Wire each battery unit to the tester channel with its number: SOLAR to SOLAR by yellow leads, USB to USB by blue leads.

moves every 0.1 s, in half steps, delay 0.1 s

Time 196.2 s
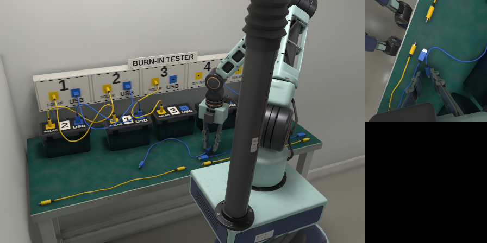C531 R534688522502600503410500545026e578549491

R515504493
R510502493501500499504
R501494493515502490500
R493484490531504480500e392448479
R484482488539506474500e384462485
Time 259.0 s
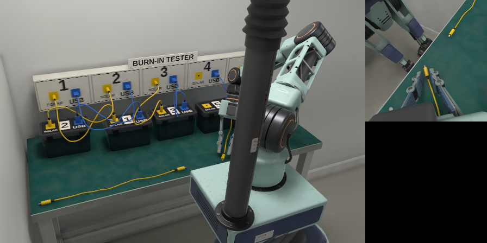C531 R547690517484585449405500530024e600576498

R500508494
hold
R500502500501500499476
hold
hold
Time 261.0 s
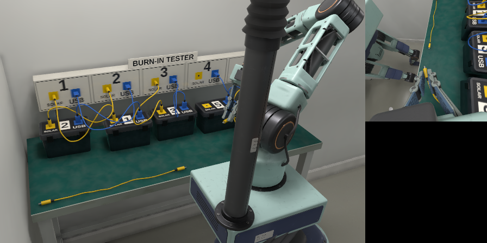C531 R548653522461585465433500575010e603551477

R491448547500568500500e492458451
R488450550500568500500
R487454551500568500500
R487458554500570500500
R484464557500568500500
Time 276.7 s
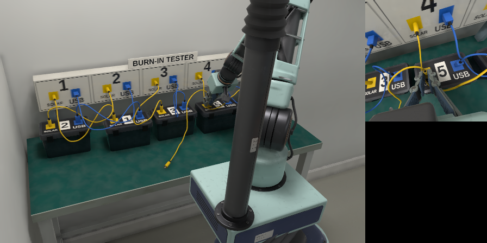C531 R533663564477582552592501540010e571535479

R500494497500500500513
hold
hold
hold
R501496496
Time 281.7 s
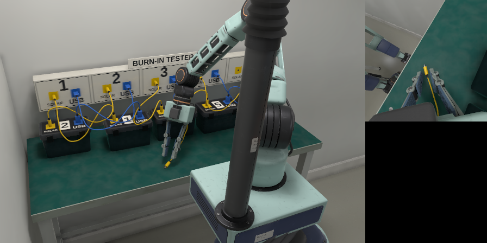C531 R494685503481590460409499542024e558557501

R497526492
R496526490
R497522492
R498516493
R499508496
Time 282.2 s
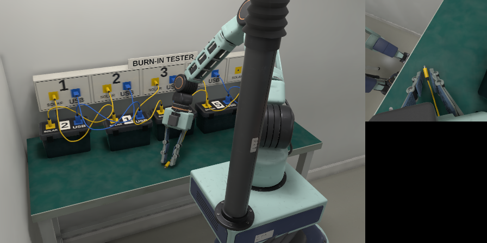C531 R494691501481590460409500542024e556560503

R499506499499498499490
R499506499499498499490
R500506497500500500490
R504504496500500500482
hold
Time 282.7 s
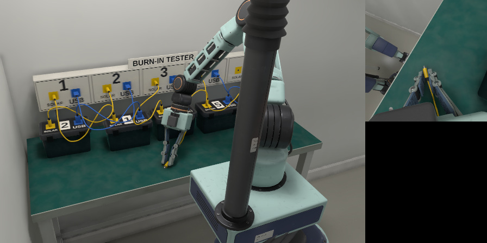C531 R493692501481590460409500542012e555561504

hold
hold
hold
hold
hold
R507476490
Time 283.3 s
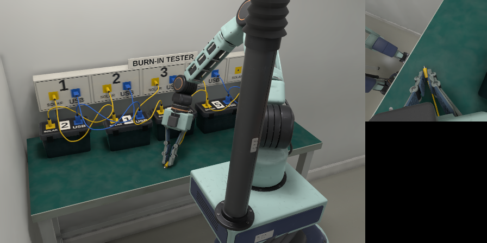C531 R493692501481590460409499542010e556561504

R517444480
R529418473
R538406470499502499500
R534394488499508499500
R529388514497516500500
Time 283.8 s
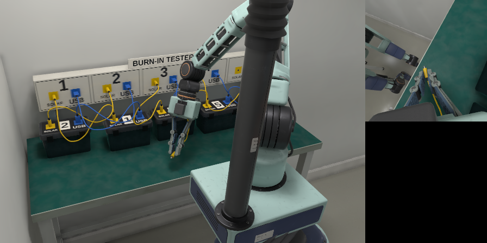C531 R500673495481590461410500543010e562547494

R542400543497534500500
R559418565497550500500e537454430
R569434578499560501500
R575442586500568500500
R579448588499568499500
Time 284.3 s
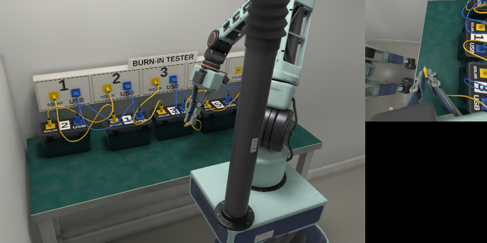C531 R512651508469590470430500572010e572532474

R579452588500568500500
R578456586500568500500
R578456586501566499500
R578460589501566499500
R581466592501570499500
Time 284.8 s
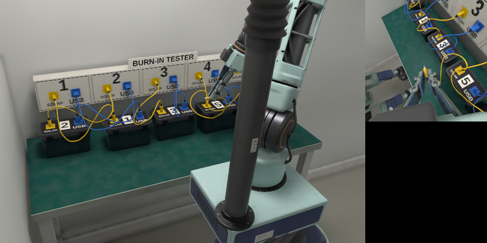C531 R536637534457590497493500600010e576527463

R579476591500568500500
R578484592500568500500
R575494595500568497500
R575502595500568497500
R574510596503568497500
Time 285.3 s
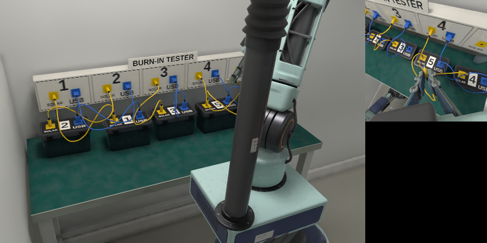C531 R557632559464590523554501584010e578528465

R572518598503568497500
R567524601501562499500
R557528602501554499500
R541532595503538497500
R521534582503520497500
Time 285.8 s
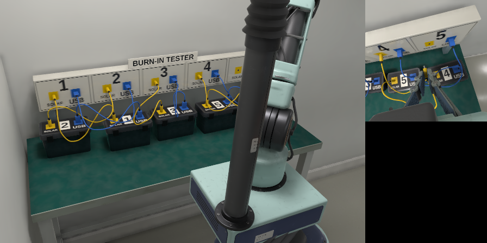C531 R575637587482590539591500542010e576536478

R502530558
R492524537501502499500
R490512516
R496504504
hold
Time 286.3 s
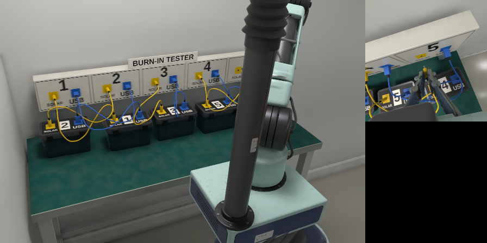C531 R575643598485590540593499537010e574546490

hold
hold
hold
hold
hold
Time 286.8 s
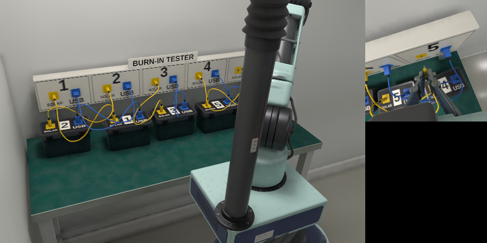C531 R575643598485590540593499537010e574546490

R496498513
R491498524499502501500
R489500526
R492500523
R492498520
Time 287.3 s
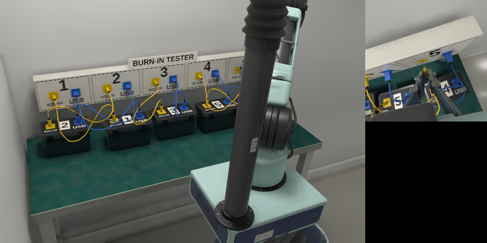C531 R573643602485591540593500536010e573549493

R492500517
R495500514
R496498513
R495498514
R493498519
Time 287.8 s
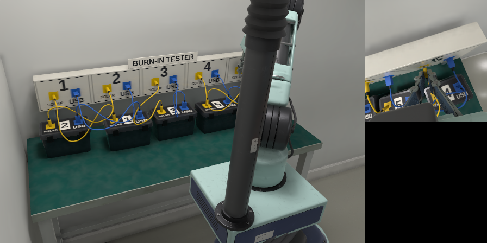C531 R572643606485591539593500536011e572552496

R491498524
R488498530
R487500537
R487500537
R485498538
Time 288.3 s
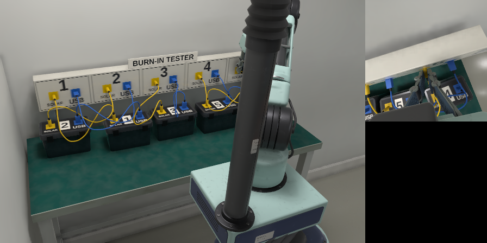C531 R571643608485592536593500537011e571556499

R488500533
R496500513
R503500497
R504500490
R505500489
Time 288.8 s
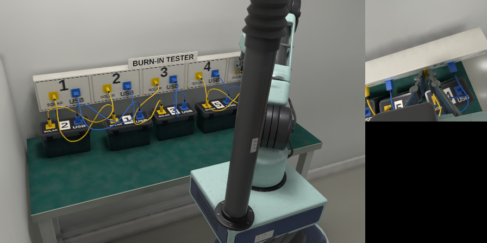C531 R570643609485590540593500536010e571555498

hold
R505498489
hold
hold
R505498489496500499513
hold
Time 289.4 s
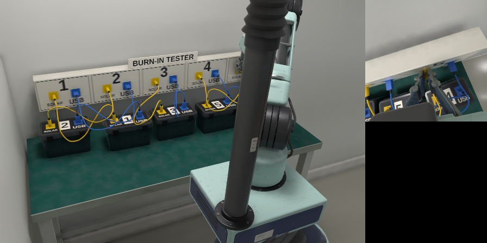C531 R570643608485590541593500536011e572553496

hold
R500502500500500500500
R501490496
R505468486
R508446474
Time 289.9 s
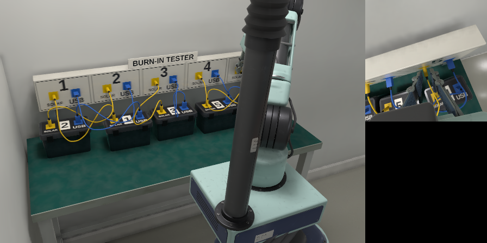C531 R571642607485591540593500536024e572552496

R515430462
R522426449500500500540
R527428434500500500540
R528440427497498500540
R530452426497500500540
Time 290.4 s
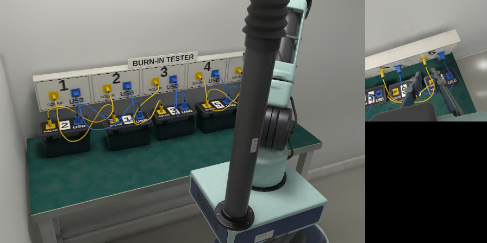C531 R576624595485590541593499536031e573539483

R526466436500500500540
R520476450500500500539
R514486469
R505494486
hold
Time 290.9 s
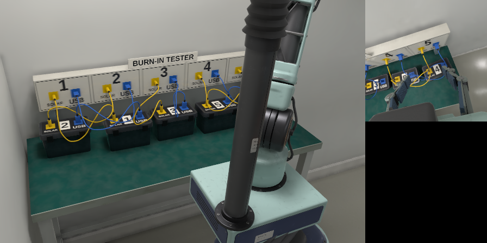C531 R582615579485590541593499536096e573529469

hold
hold
hold
hold
hold
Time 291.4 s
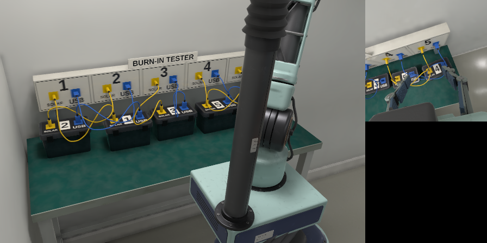C531 R583615579485590540593499536096e573529469

hold
hold
hold
hold
hold
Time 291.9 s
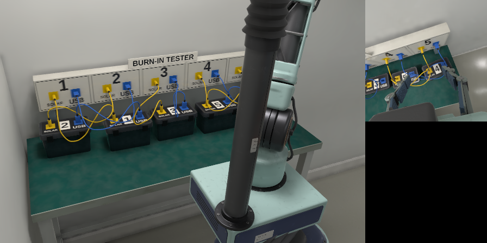C531 R583615579485590540593499536096e573529469

done
